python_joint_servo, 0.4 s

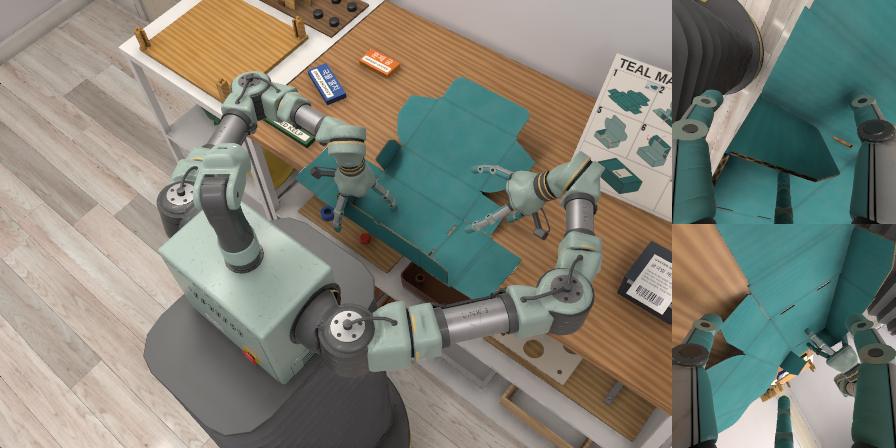R joints 87 43 -89 75 -77 98 52, 521 -170 93, -25 67 -70, -48 54 69, 142, tips 0 -82 146, 71 41 147, -71 41 146. L joints 81 31 -85 124 -137 116 114, 393 97 13, 4 0 -100, 49 87 2, 142, tips 0 83 147, 70 -40 146, -71 -41 147. Torso joints 314. Base. Camera -248 -616 1346, 35 45 -83, 67 -74 -12
right.servo_j([1.524, 0.755, -1.545, 1.301, -1.341, 1.718, 0.908])
right.gripper.move(0.142)
right.move_thumb(0.000, -0.082, 0.146)
right.move_index(0.071, 0.041, 0.147)
right.move_middle(-0.071, 0.041, 0.146)
left.servo_j([1.415, 0.533, -1.481, 2.165, -2.397, 2.031, 1.998])
left.gripper.move(0.142)
left.move_thumb(0.000, 0.083, 0.147)
left.move_index(0.070, -0.040, 0.146)
left.move_middle(-0.071, -0.041, 0.147)
torso.move(0.314)
base.move(0.000, 0.000, 0.000)

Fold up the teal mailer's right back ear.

right.servo_j([1.462, 0.722, -1.509, 1.295, -1.277, 1.653, 1.014])
right.move_thumb(0.000, -0.082, 0.147)
right.move_index(0.070, 0.041, 0.147)
right.move_middle(-0.071, 0.041, 0.147)
left.servo_j([1.395, 0.531, -1.491, 2.129, -2.383, 2.015, 1.969])
left.gripper.move(0.134)
left.move_thumb(0.000, 0.078, 0.148)
left.move_index(0.070, -0.042, 0.147)
left.move_middle(-0.072, -0.039, 0.146)
